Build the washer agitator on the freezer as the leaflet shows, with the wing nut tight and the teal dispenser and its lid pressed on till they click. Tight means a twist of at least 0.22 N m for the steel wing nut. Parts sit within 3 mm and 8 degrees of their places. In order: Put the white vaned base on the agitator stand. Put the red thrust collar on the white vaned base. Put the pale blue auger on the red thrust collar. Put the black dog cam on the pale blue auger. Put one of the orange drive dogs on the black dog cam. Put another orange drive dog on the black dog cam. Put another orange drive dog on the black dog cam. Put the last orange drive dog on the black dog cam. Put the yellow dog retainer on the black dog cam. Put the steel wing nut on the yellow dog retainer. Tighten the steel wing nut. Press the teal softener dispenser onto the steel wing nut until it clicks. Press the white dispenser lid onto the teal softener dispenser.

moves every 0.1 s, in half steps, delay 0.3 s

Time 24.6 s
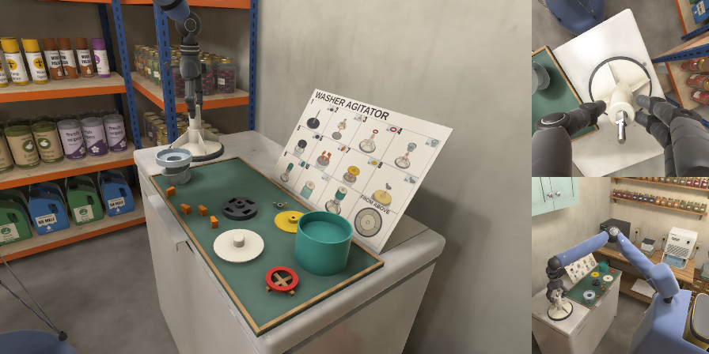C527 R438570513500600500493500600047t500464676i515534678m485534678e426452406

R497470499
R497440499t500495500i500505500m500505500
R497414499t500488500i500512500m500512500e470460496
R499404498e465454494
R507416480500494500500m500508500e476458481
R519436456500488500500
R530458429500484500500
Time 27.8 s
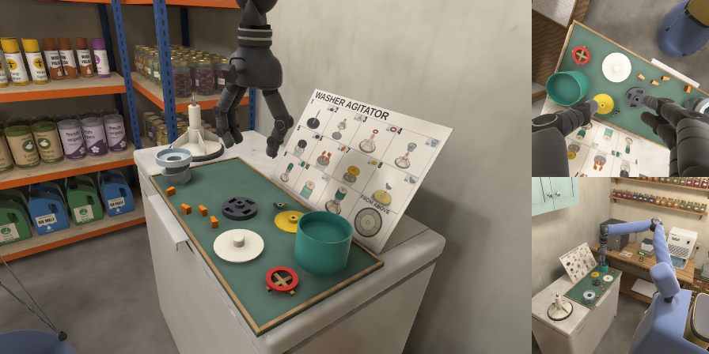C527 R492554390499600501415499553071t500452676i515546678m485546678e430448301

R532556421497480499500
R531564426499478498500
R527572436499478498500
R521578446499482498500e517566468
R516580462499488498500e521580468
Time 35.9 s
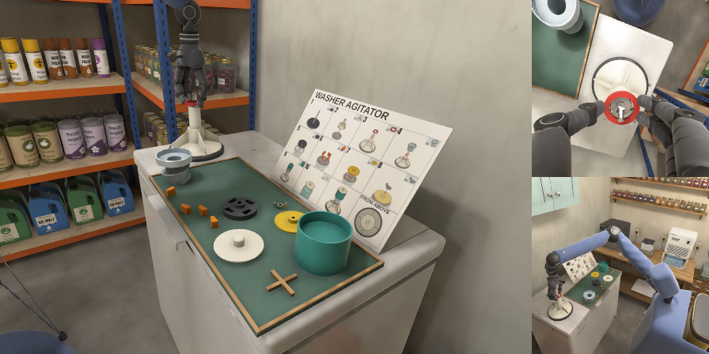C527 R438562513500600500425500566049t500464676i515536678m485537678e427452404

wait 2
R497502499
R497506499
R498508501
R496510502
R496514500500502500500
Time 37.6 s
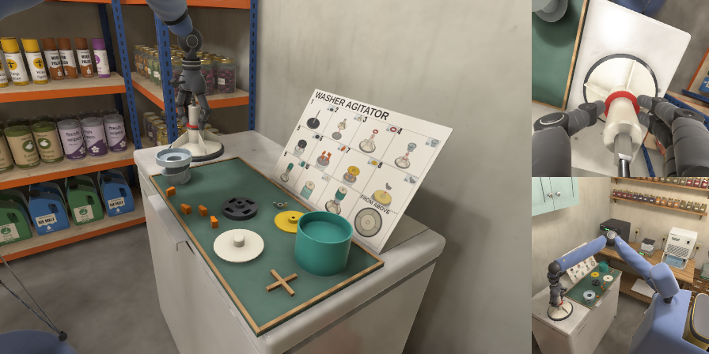C527 R438582513500600500425500566049t500464676i515536678m485537678e433462407

hold
Rt500513497i500490498
Rt500504501i500498501m500497501
Rt500482506i500519505m500517505
Rt500458505i500539505m500536505
Rt500449499i500548499m500543500
Rt500461495i500533496m500533496
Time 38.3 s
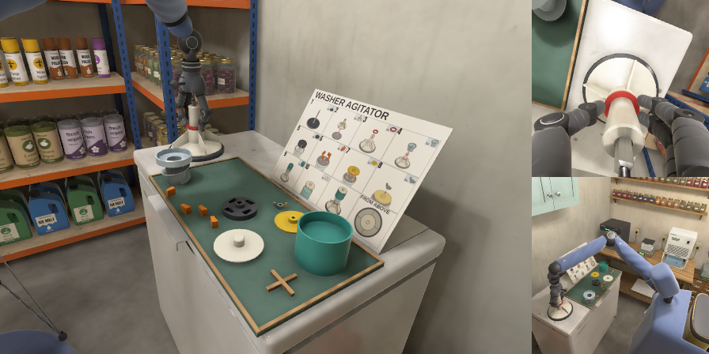C527 R438582512500600500425500566051t500463677i515537678m485538679e433463407

Rt500482495i500519495m500520495
Rt500493498i500509498m500513497
Rt500497499
R498494501t500496499
R498470501t500498500
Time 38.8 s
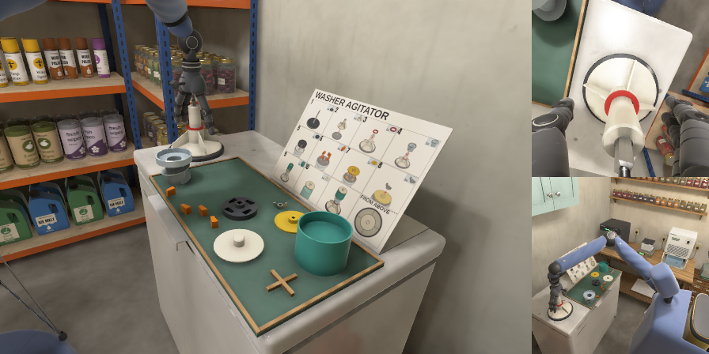C527 R438582512500600500425500566152t500410678i515587679m485585679e433463407

R496440500t500501500
R496412500t500502500
R498396501t500505500i500496500m500495500e468448495
R498394501t500512500i500488500m500487500
R497402499498498501500
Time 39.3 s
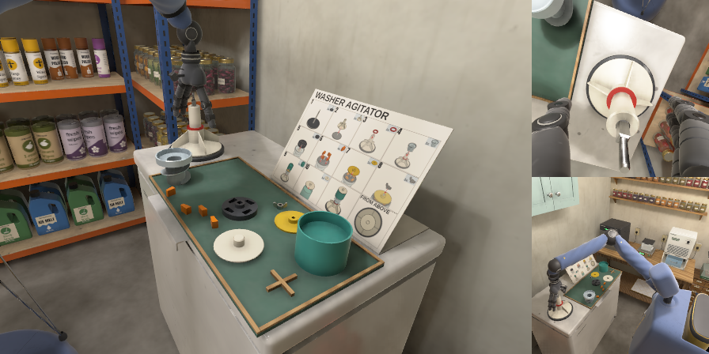C527 R438574512500600500425500566152t500408677i515590679m485591678e432460405

R496436480498496501500t500510499i500491499m500490499
R497468456500492500500t500507499i500491499m500490499
R495502428500488500500t500506499i500490499m500490499e520486437
R492524406500486500500t500506500i500496500m500495500
R491534400500484500500
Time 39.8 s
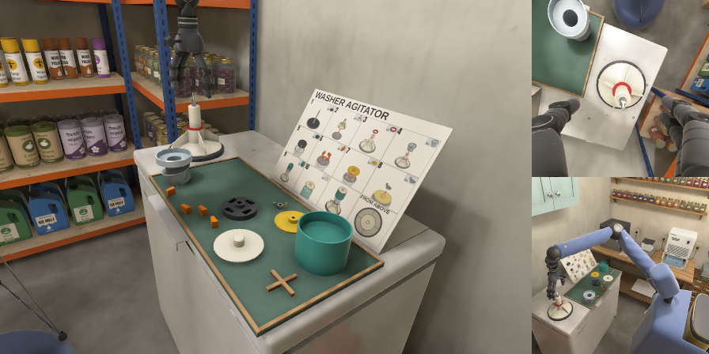C527 R438550509500600500424500565132t500422677i515577679m485576678e425446401

R492538402498484501500t500506502i500492501m500491501
R491542405498484501500t500499500i500497500m500498500
R491544405498482501500t500501500i500499500m500498500e528512421
R491544405498484501500t500516500i500490500m500490500e523510424
R491546405500484500500t500502500i500501500m500502500
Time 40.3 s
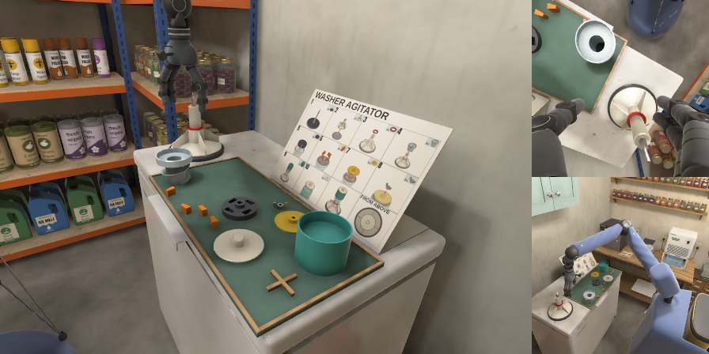C527 R437559483500600501415500553114t500430677i515567679m485565678e433445377

R493544411500484500500
R494540421498488501500t500493499
R495532444498492501500
R495522466e507510476
R495510487e502502492
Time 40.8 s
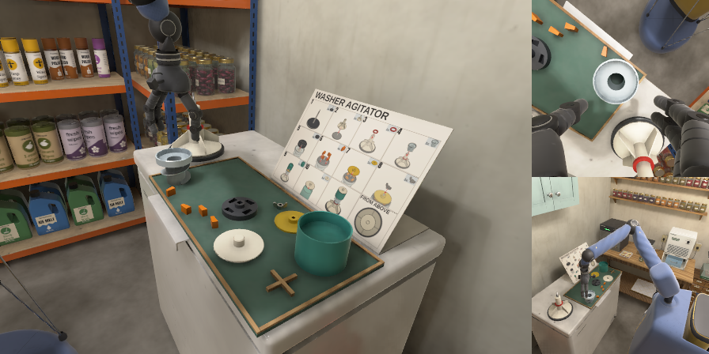C527 R435572457500600501408500539110t500433677i515566679m485566678e440449354

R495500496e502504499
Re502506499
hold
R498500501
R499510503
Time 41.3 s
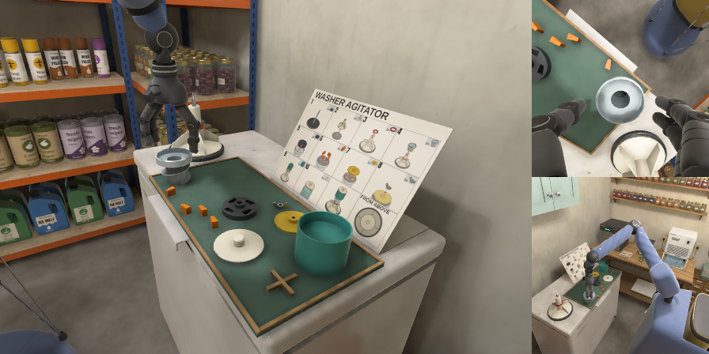C527 R435577450500600500407500536113t500432677i515567679m485567678e442451348

R497522504499500498500
R496524502
R496524502
R497522499
R497522499t500504500i500497500m500497500
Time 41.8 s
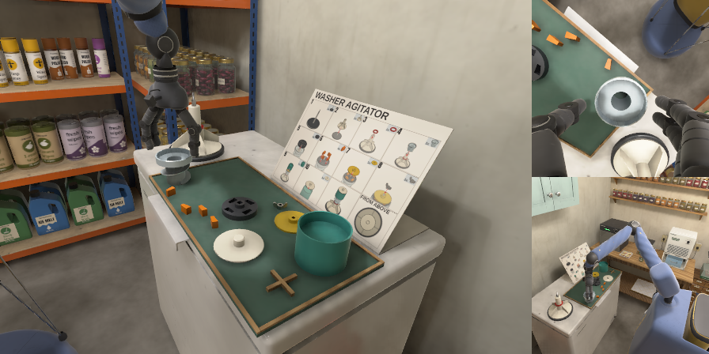C527 R435580450500600500407500536113t500432677i515567679m485567678e443453349

R496516502
R496508502t500501500i500501500m500501500
R498502501t500507500i500497500m500496500
Rt500501500i500498500m500498500
Rt500507500i500494500m500493500
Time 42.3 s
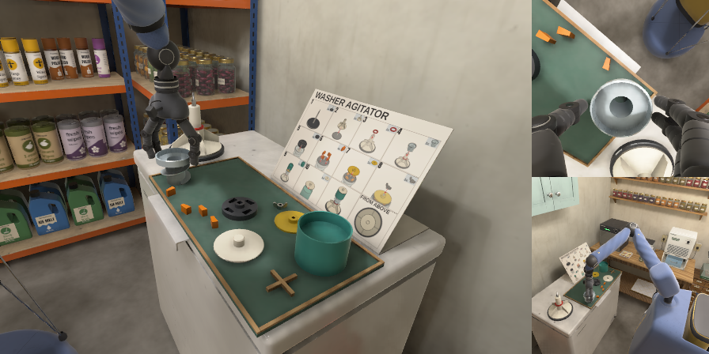C527 R435586450500600500407500536108t500435677i515565679m485565678e445457350

R496496502t500499500i500498500m500497500
Rt500508500i500491500m500490500
Rt500508500i500489500m500490500
Rt500509500m500501500
Rt500510500m500490500
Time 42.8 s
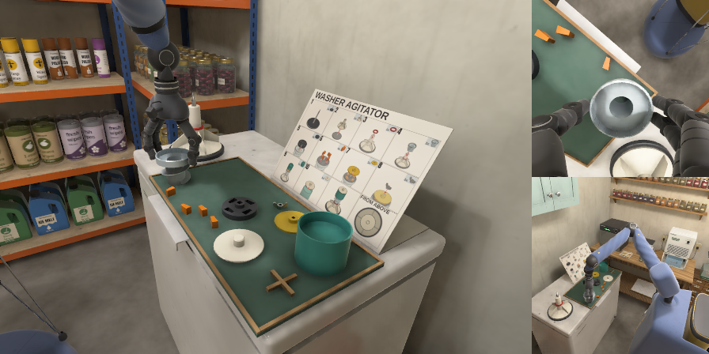C527 R435587450500600500407500536099t500439677i515562679m485560678e445457350

Rt500526498i500483499m500478499
Rt500538494i500473497m500467496
Rt500537493i500473497m500469496
Rt500541491i500469495m500465494
hold
Ri500468495m500464494
R498494501
R498474505e492486498
R498450513e486474499
R497430531e482468512
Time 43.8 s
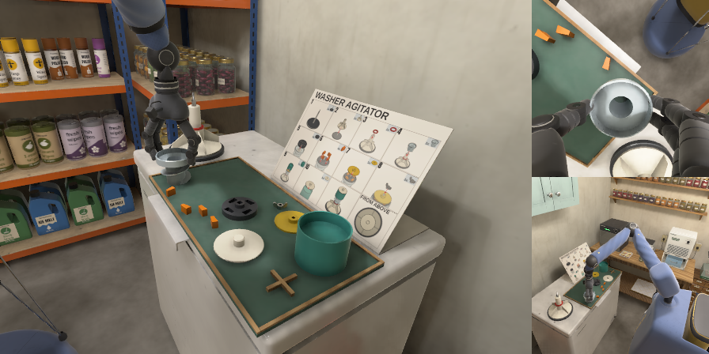C527 R435587450500600500407500536089t500444677i515555678m485557678e445457351

R499418548e475464529
R500416559e474464539
R500420564e473466542
R501422565e471468547
R500424564e470470550
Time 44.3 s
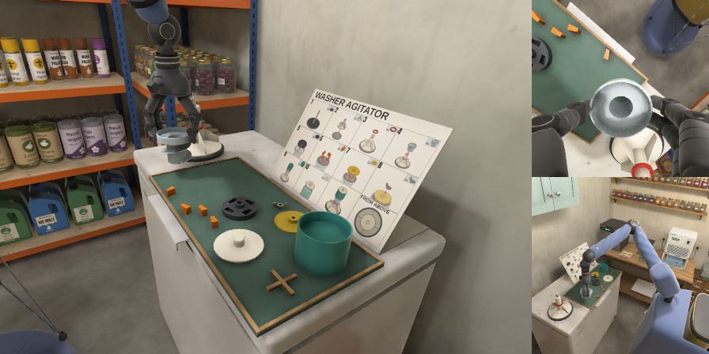C527 R436570458500600500407500536089t500444677i515555678m485557678e440449353

R501422565e467470552
R500424568e465472558
R500428571e464474563
R501428572e461476567
R501432572500500500500e460480569
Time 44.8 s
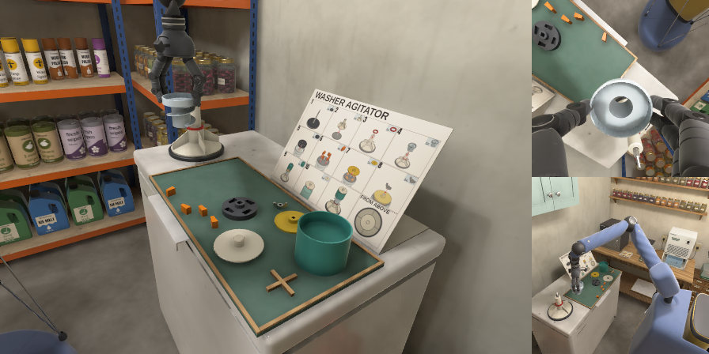C527 R437549476500600500407500536089t500444677i515555678m485557678e431439367

R503436576e456484574
R503442580e449484582
R499452582e436478587
R498480572e449492578
R499508557e477514563
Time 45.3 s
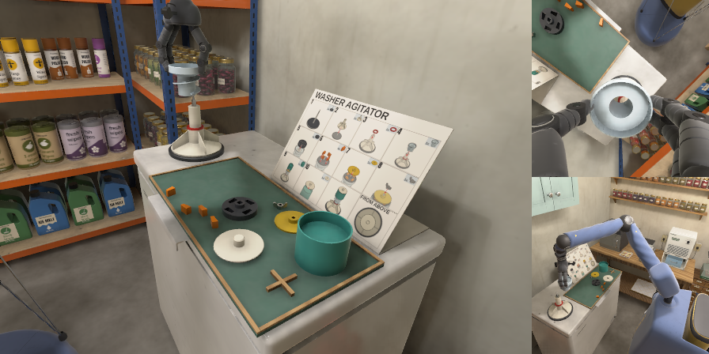C527 R438531497499600500407499536089t500444677i515555678m485557678e419432385

R501526531
R499528512
R498514501
hold
R496496500
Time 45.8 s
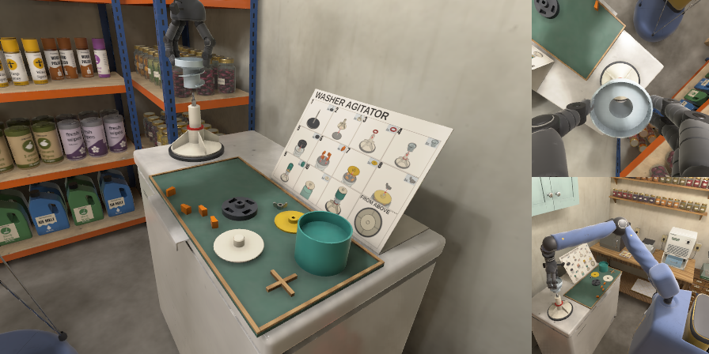C527 R438530512500600500407500537089t500444677i515555678m485557678e409431403

hold
hold
hold
R496522500
R496544500
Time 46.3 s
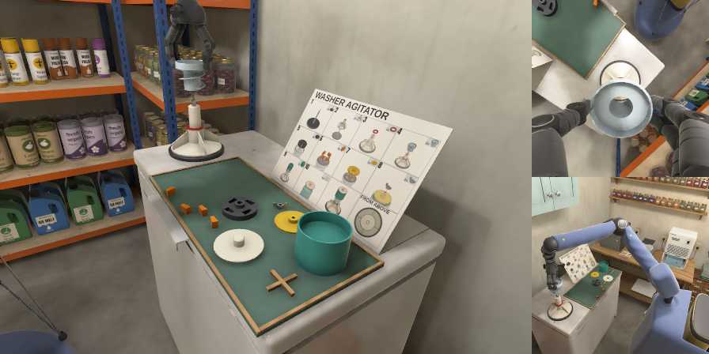C527 R438532512500600500407500536089t500444677i515555678m485557678e410432403

R496552502
R496550502
R494536501
R495522498
R496516500
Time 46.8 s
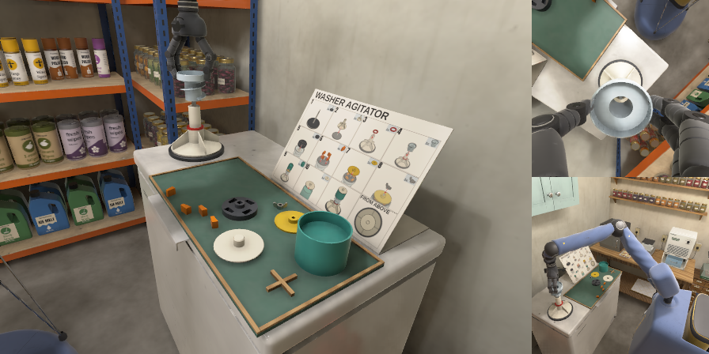C527 R439542513500600500407500536089t500444677i515555678m485557678e414437403

R498520501e507512508
R498534501
R496546500
R496554500
R497550499
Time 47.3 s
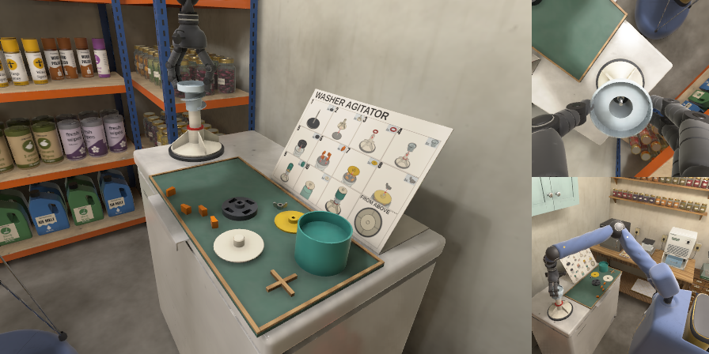C527 R438550512500600500407500536089t500444677i515555678m485557678e418440403

R497538499
R496524500
R496512500
R497506499
R497504499
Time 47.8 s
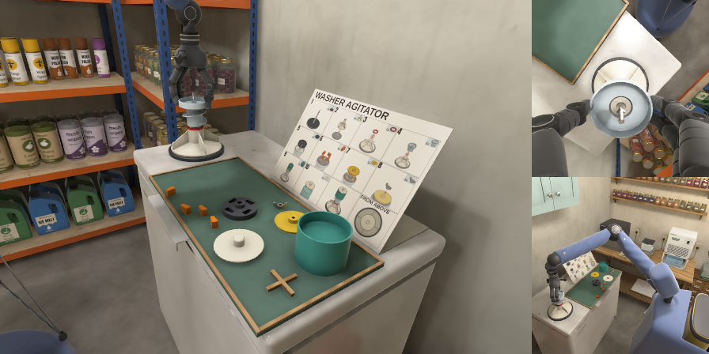C527 R438563513500600500407500536089t500444677i515555678m485557678e423447405

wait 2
Rt500521498i500484499m500482499
Rt500500501i500499500m500499500
Rt500499500i500501500m500501500
Rt500497500i500502500m500502500
Rt500497499i500503500m500503500
Rt500492500i500508500m500507500
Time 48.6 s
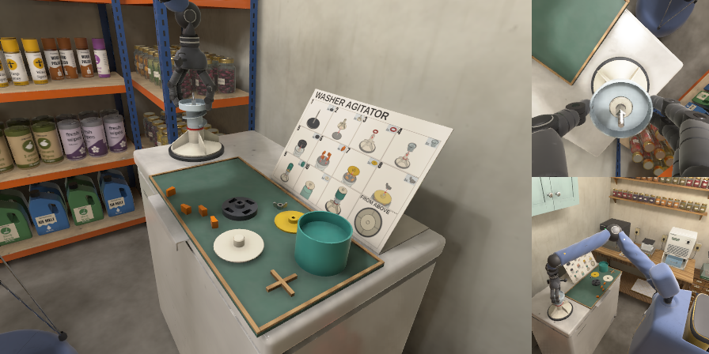C527 R438564512500600500407500536092t500442677i515556678m485558678e424449405

Rm500507500
Rt500495500i500505500m500504500
Rt500499500m500501500
Rm500499500
hold
